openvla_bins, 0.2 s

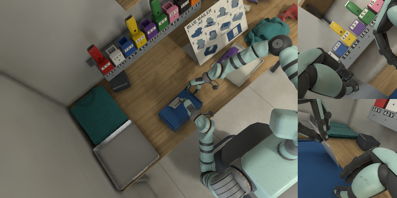R 251 -38 1204, -11 70 71, -97 -24 9, 15, tips 13 26 105, 18 53 105, 4 53 105. L 188 10 1155, -31 -24 92, 53 76 38, 0, tips 13 -34 104, 19 -42 105, 3 -43 105. Base. Camera 1268, -19 -34 -92

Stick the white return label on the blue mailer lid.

107 136 133 127 128 127 46 128 128 128 128 128 128 128 128 128 136 139 134 127 128 129 0 128 128 128 128 128 128 128 128 128 128 128 128
